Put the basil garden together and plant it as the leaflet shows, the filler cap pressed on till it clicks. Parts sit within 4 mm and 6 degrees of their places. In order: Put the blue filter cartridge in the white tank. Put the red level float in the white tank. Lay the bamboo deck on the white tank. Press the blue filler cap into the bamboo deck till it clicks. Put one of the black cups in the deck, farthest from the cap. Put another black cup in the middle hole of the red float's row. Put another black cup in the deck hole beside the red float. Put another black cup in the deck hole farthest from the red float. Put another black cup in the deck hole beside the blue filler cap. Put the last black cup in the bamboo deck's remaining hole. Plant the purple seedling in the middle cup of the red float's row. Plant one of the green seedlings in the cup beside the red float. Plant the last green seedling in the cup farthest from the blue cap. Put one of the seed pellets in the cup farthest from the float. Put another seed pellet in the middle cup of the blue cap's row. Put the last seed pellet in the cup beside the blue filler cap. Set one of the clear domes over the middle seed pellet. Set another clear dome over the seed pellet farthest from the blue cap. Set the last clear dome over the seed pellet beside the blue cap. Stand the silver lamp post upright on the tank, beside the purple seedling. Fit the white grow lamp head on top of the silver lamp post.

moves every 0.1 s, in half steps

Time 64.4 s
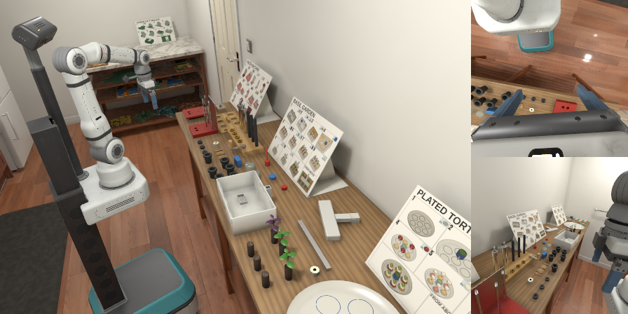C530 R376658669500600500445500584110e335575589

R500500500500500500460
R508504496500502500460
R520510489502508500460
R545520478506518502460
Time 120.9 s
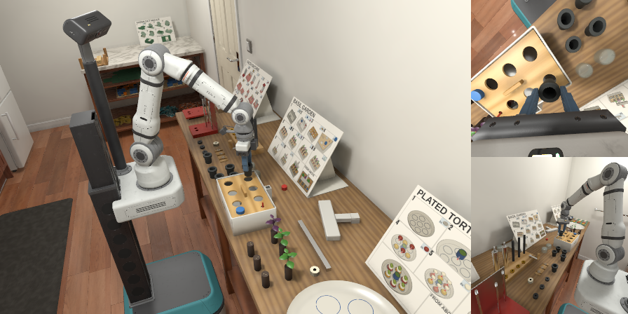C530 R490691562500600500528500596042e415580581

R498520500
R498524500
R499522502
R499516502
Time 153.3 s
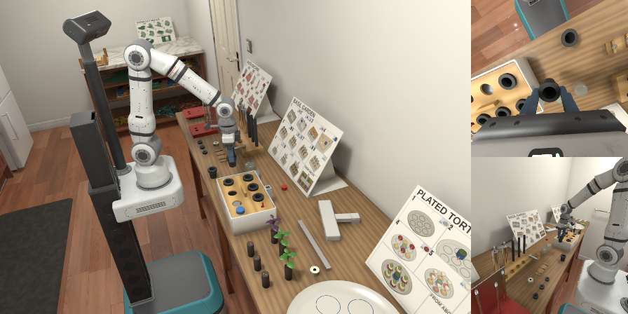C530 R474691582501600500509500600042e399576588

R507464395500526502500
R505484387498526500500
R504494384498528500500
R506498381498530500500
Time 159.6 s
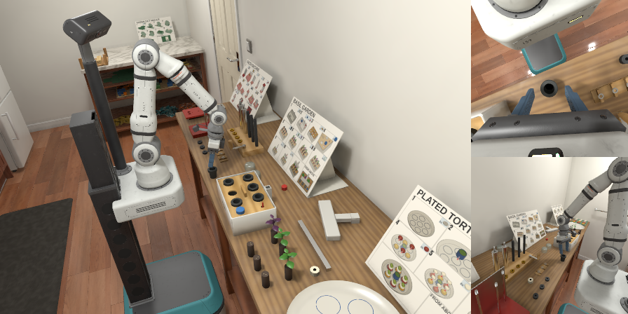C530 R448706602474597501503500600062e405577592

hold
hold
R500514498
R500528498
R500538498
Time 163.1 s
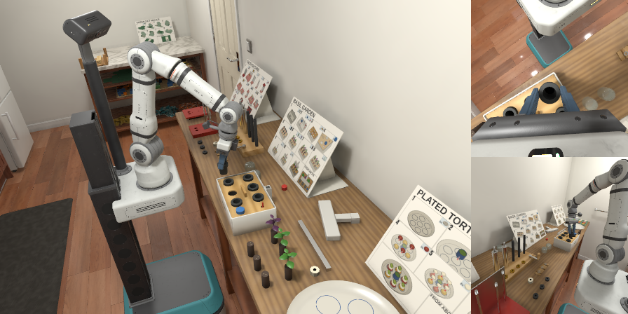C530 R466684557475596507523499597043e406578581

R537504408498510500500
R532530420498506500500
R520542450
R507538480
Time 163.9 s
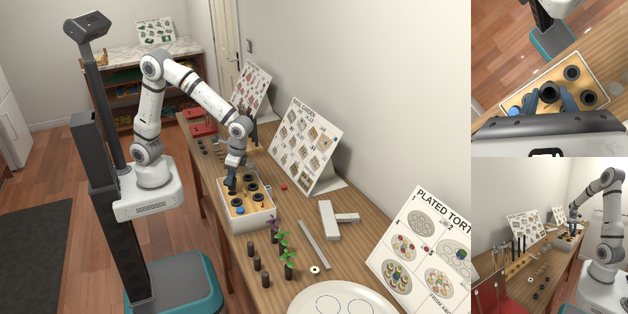C530 R473691540475597507528500596043e418583571

hold
hold
hold
R500510500
R498520500
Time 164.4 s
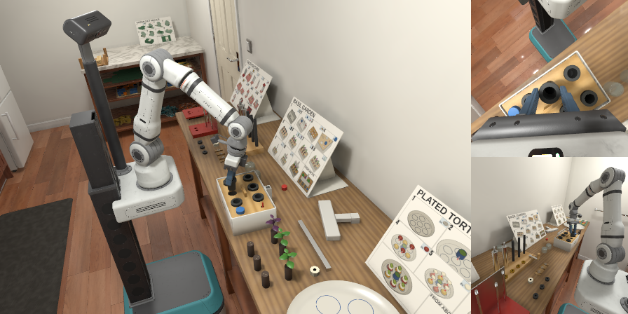C530 R473692540475597507528500596043e418583571

R498524500
R500520500
R500516500
R500510500
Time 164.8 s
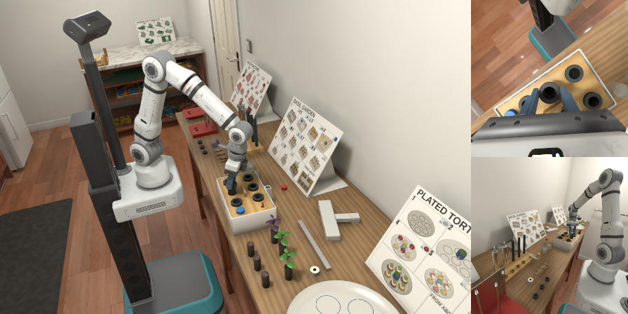C530 R472696540475597507528500596043e420584570

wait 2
R500500500
hold
R500502502
R500512502
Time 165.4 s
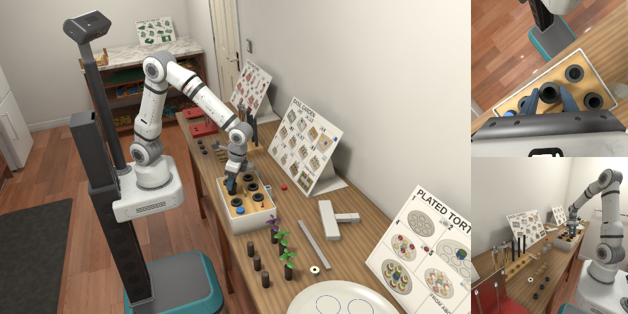C530 R472697540475597507528500596043e421584570

R500524500
R500532498
R500532500
R500524500
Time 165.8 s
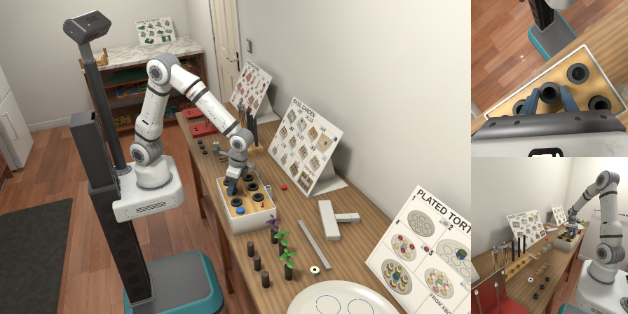C530 R472704540475596507528500596043e424586568

R500512500500502500510
R500504500
hold
hold
hold
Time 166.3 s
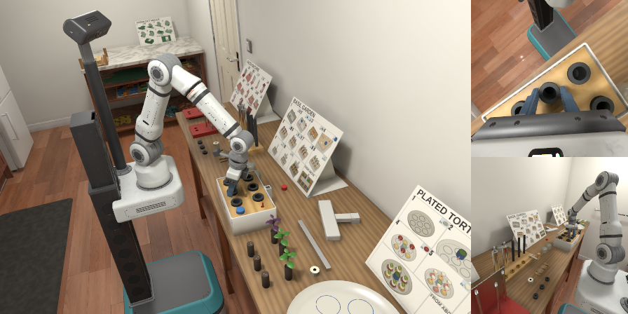C530 R472705540475596508529500596043e425586568

hold
hold
hold
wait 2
R500486500
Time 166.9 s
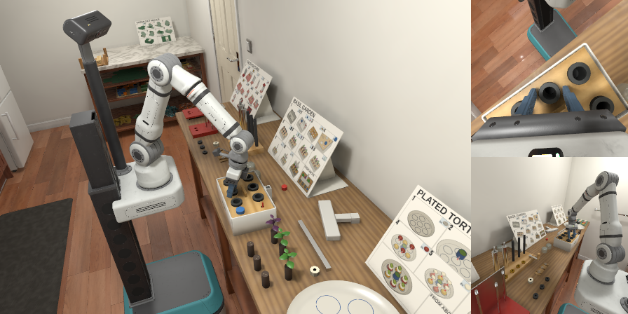C530 R472705540475596508529500596053e425586568

R501470498
R512464483500504498500
R526466463497512497479
R546474435492526494500
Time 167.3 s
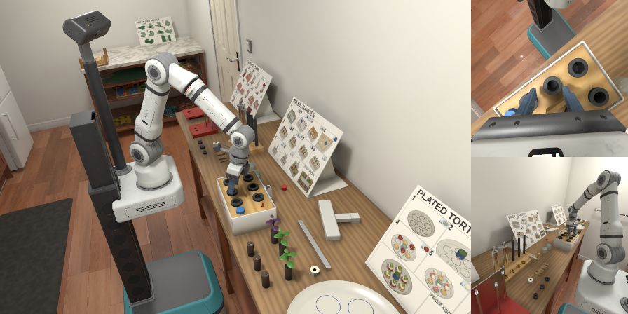C530 R475698536476597508533500594053e423586568

R561480413487538491500
R567482405486546487500
R569484403486548485500
R569484403488550484500
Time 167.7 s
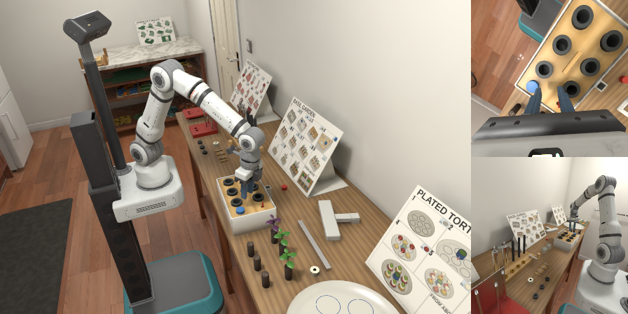C530 R489694517487599505561504579032e429591559

R569486403490550486500
R567488405490546486500
R561488413493540487500
R546488435496526491500
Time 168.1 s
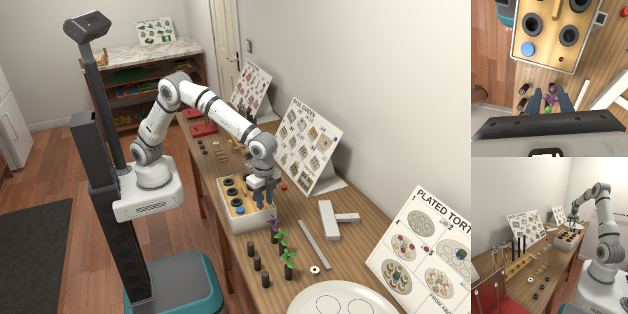C530 R504691497498600502585501553032e436599549

R531494459497514495500
R514496482497508497500
hold
hold
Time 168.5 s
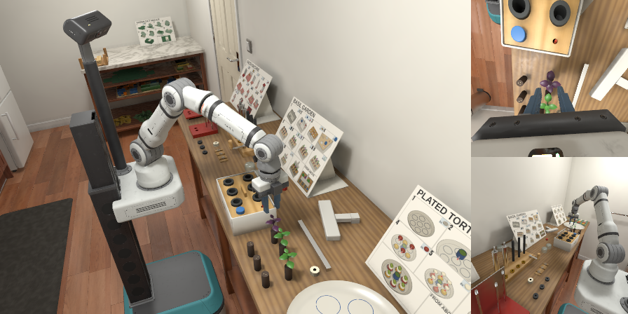C530 R508690491500600500588500547032e438603546

R500500500
hold
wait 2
R504514499
R507530496500504500500
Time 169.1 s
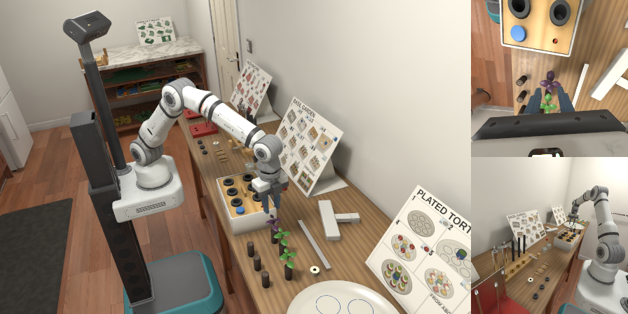C530 R508691491500600500588500547032e438603546

R507542494
R503544495500502500500
R500532498
R500518500
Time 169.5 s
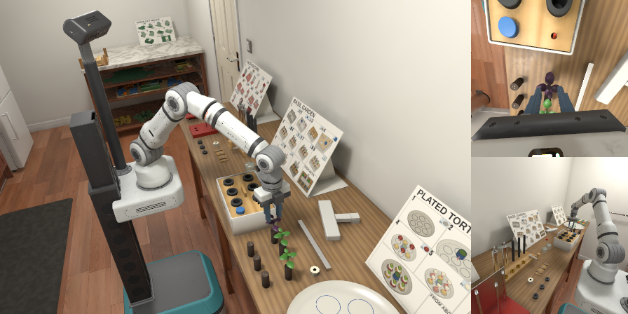C530 R509700490500600500589500545032e441606544

R500508500
hold
hold
R500498500500500500476
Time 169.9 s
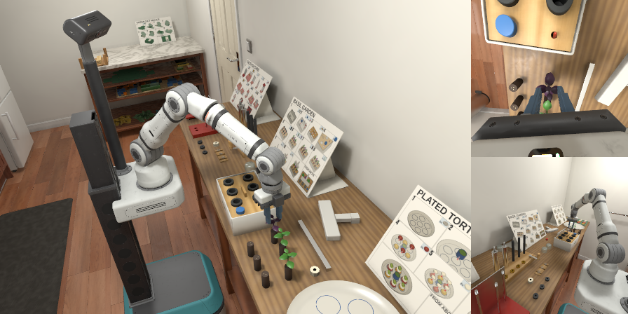C530 R509701490500600500589500545032e441607543

hold
hold
hold
hold
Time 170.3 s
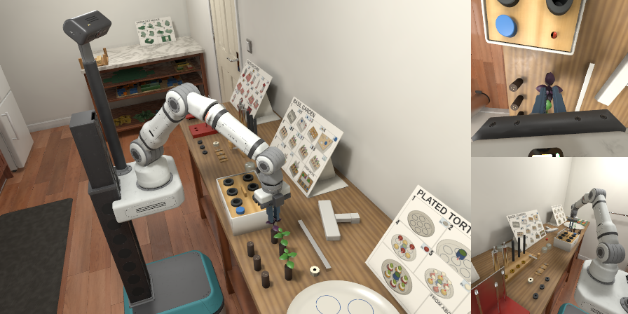C530 R509701490500600500589500545012e441607543

hold
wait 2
R500482500
R500460500
R499444502
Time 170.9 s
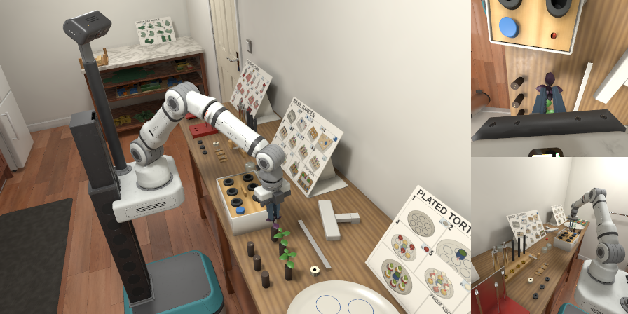C530 R509696490500600500589500545011e440605544

R499434502
R498412507
R495398520500502500500
R485414555
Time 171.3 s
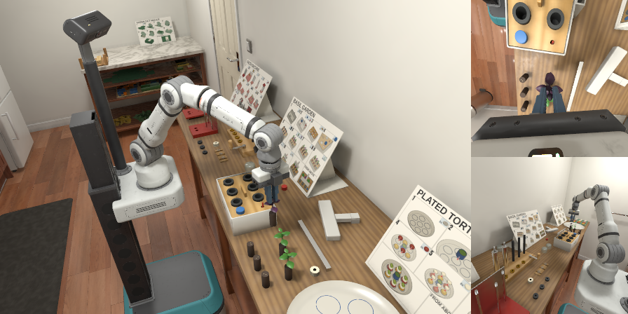C530 R509678492501600500589500545011e436600548

R475446589500504500500
R469476609
R469494615500504500500
R469504617
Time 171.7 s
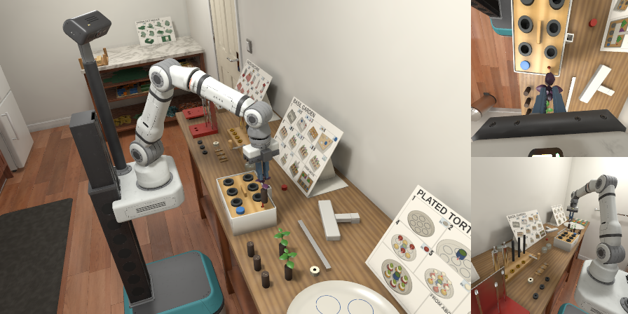C530 R502671514501600499591500542011e425588562

R469506617502502501500
R468506613502502501500
R472504602502504500500
R478504578
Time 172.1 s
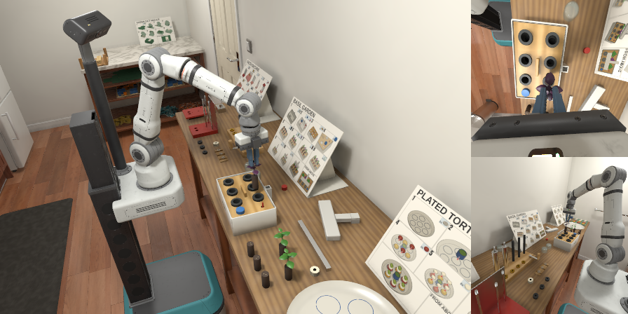C530 R496672538501600499592500540011e415581575

R485502549
R495502522
R500500506
hold
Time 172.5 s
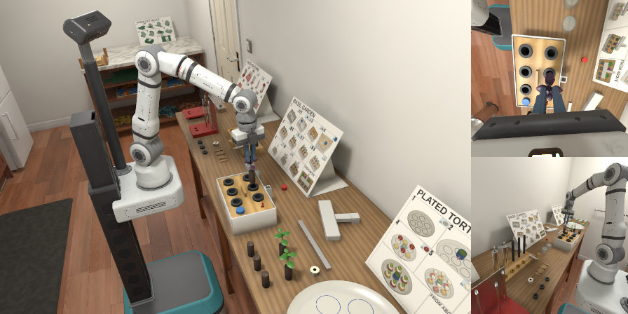C530 R494673545501600500592499540011e413580577

hold
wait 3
R500508500
R500518500
R500522500
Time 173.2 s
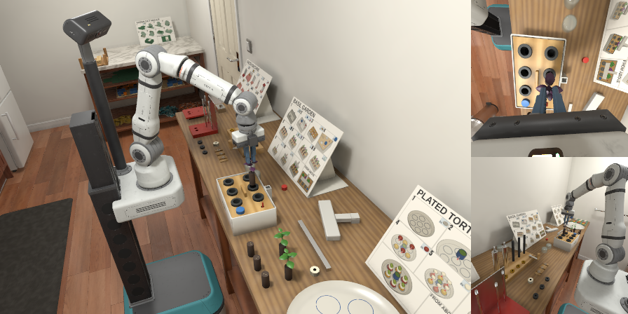C530 R494675545501600500592499540011e413580577

R500518500
R500512500
R500508500
hold
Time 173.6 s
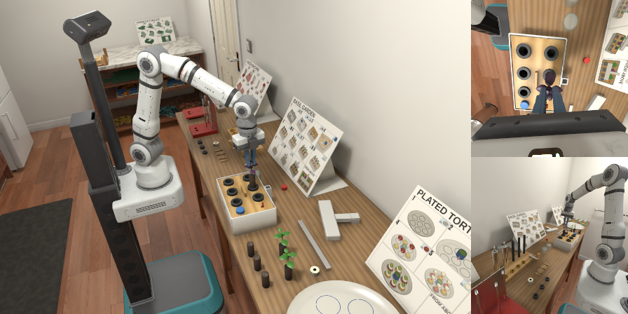C530 R494678545501600500592499540011e414581577

R500502500
hold
hold
R500512500
R500528500
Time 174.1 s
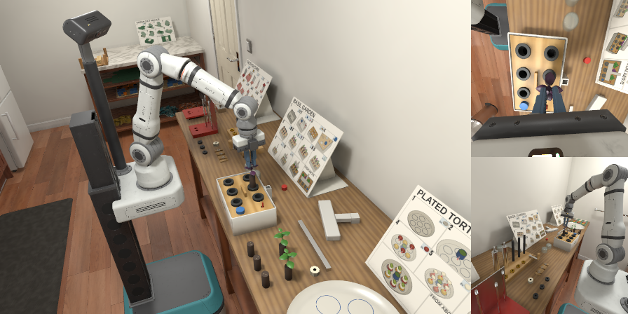C530 R494680545501600500592499540011e415581577

R500538500
R502538500
R500528500
R500516500500500500512
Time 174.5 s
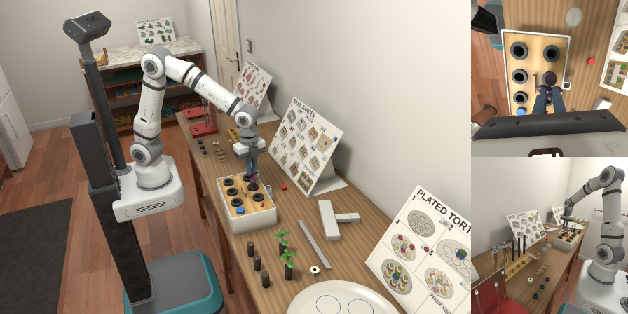C530 R494687545500600500592500540011e418582575

hold
R500500500
hold
hold
hold
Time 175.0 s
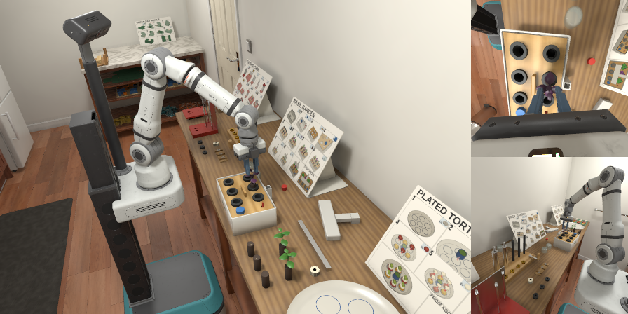C530 R494688545501600500592499540023e418582575

R500482500
R499468496500502500500
R500472475500510494500
R502490448505520488523
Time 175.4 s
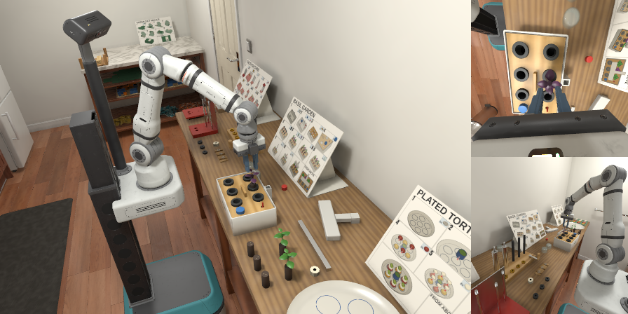C530 R494683543502600500593498537023e416581575

R503510421511536479500
R506526406516550471500
R505530406519556469500
R505530412523556468500
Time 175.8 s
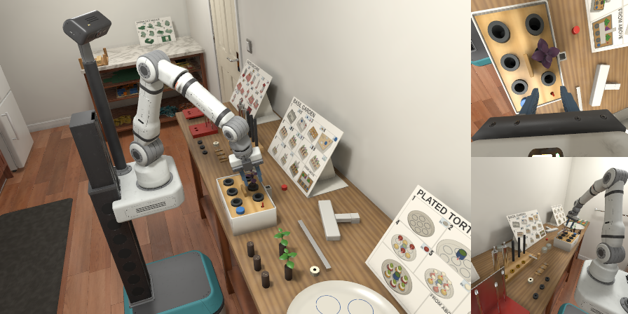C530 R495687524523597508597477503047e416583566

R506528418528556470500
R505524422532554471500
R506524424534552471500
R506524424538550472500
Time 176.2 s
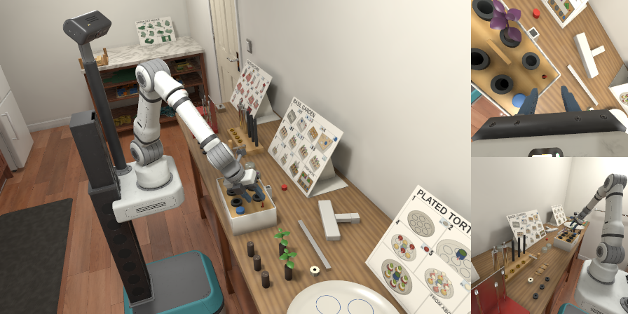C530 R497693507547587515582462457046e417587554

R505522422543548475500
R507522420545546474500
R505522419548544476500
R504524415550540477500
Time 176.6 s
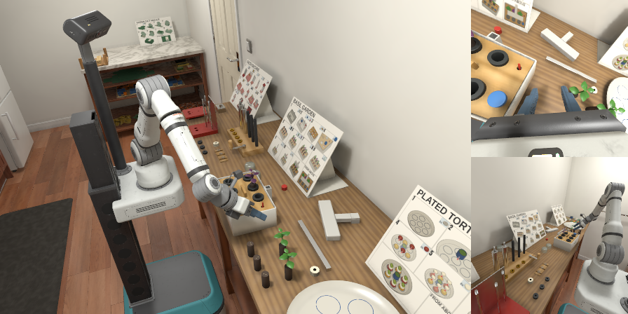C530 R498698489568570522554472421046e418597536

R505526410550536479500
R505526410549532480500
R501520428535522485500
R499514453520512491500
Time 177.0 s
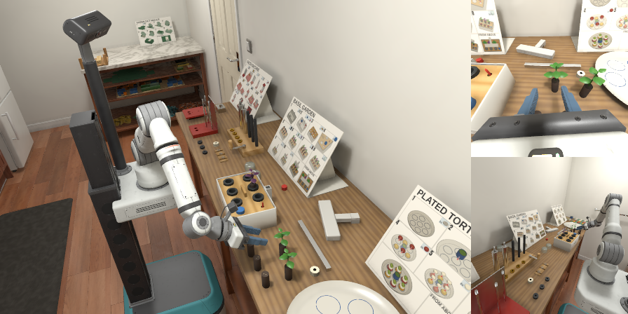C530 R499703471582551526532497405046e418612519

R501506479509504496500
R500502494
hold
hold
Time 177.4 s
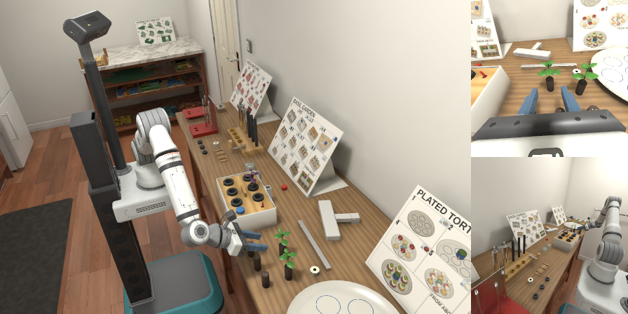C530 R498704468583548526530500405046e418615517

hold
R511506503500502500500
R525512508
R536520512500502500500
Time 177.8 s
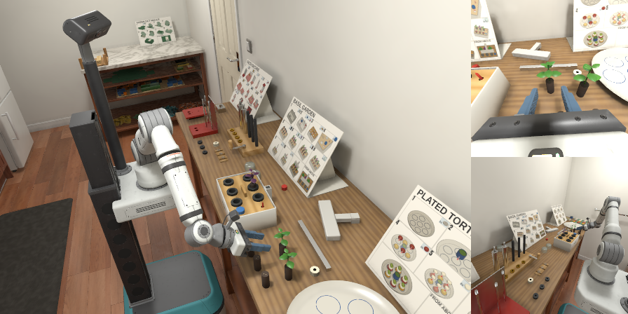C530 R502706469584548526529500404046e419616517

R543524514
R542524512500502500500
R540522511
R536520512
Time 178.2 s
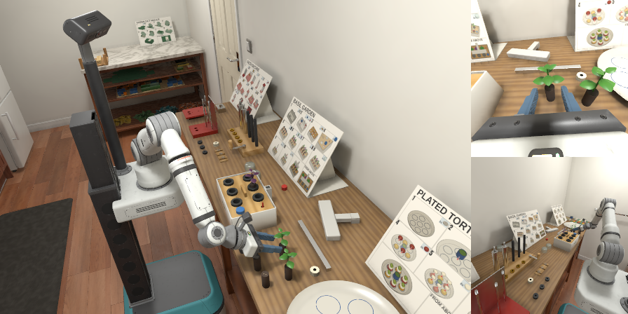C530 R511711472584548525528500404046e425619517

R533520510500500500484
R524514506
R513508503
R505502503
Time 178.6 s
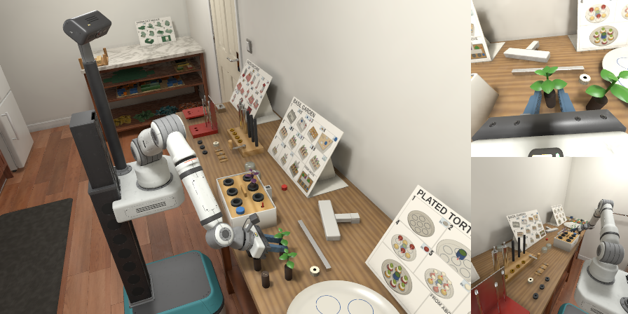C530 R515714473584548525528500404030e429622517

hold
hold
R500498500500500500488
hold
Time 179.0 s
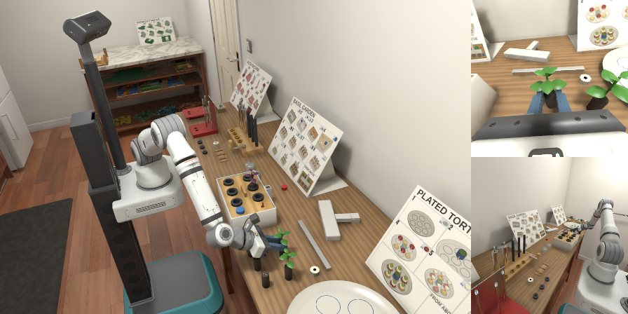C530 R516714474584548525528500404023e429622517

hold
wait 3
R500482500
R499464502
R494452516
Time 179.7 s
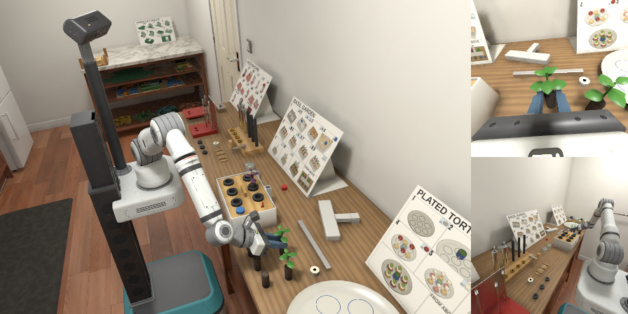C530 R515710474584548525528500404023e428620518

R490450533
R484446560500502500500
R477442582
R472440594500502500500
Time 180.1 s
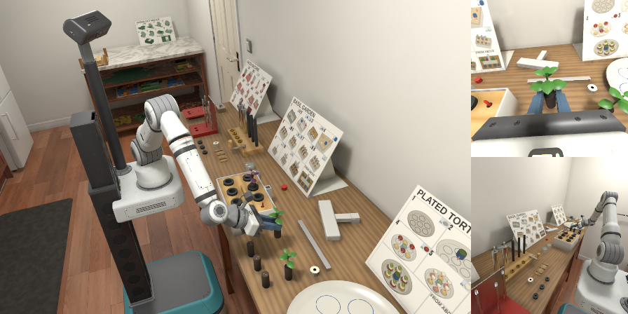C530 R512698486584548523527500404023e424606529

R472442594500502502500
R472444594500502502500
R472444596502502500500
R473448597502502500500
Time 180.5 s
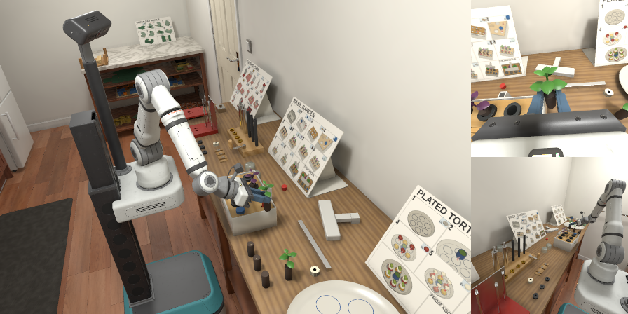C530 R505686506585549521524500403023e416591546

R473454597500502500500
R474482593
R477510582
R487530548502500501500
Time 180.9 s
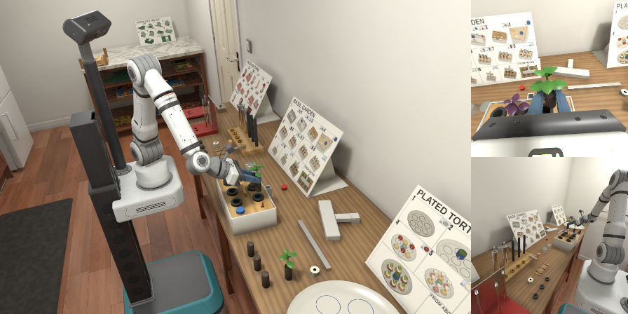C530 R500681526585549520523500403023e409583560

R495534520
R499522504500500500500
hold
hold
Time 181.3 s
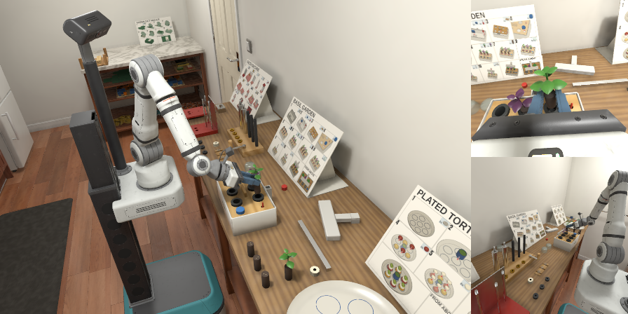C530 R499686528585549520523500403023e410583559

hold
R500500498
hold
hold
hold
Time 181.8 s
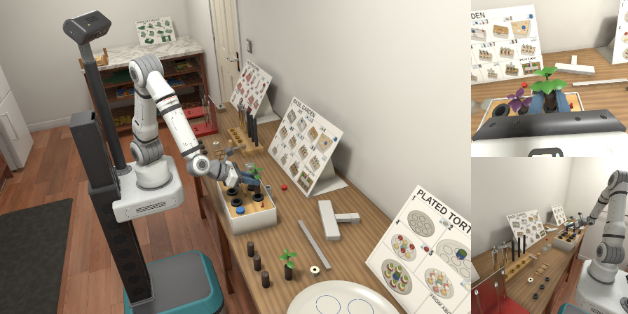C530 R499686528585549520523500403023e410583559

R500508500
R502518501
R502522501
R502518500
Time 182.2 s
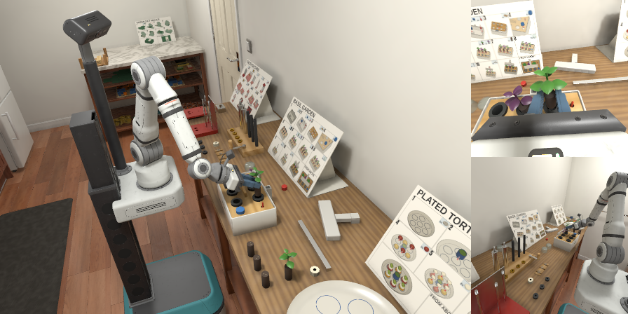C530 R499690528585549520523501403023e412585557

R500512500
R500508500
R500506500
hold
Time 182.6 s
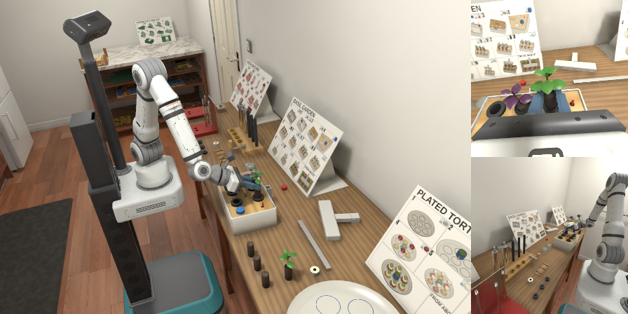C530 R499691528585549520523501403023e414586556

hold
hold
R500512500
R500526500
R500538500
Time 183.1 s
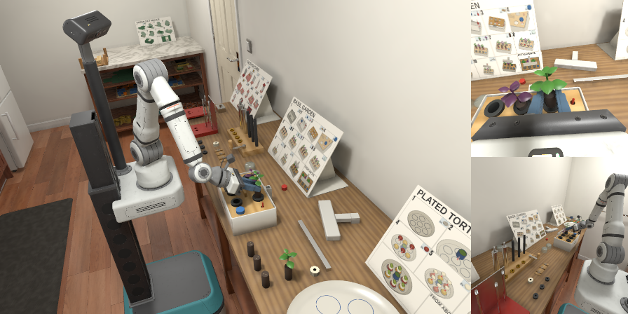C530 R499694528585549520523500403023e415587554

R500540500
R500530500
R500516500500500500510
hold
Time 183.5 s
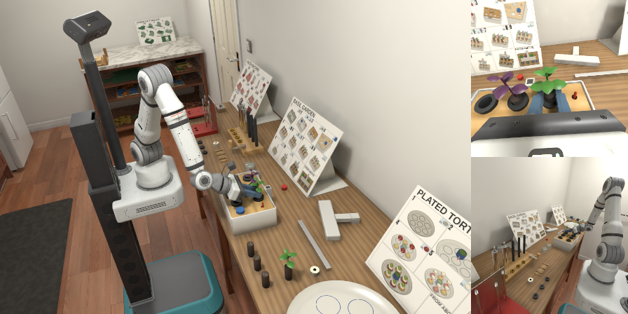C530 R499701528585549520523501403023e419590550

hold
hold
hold
hold
R482490494
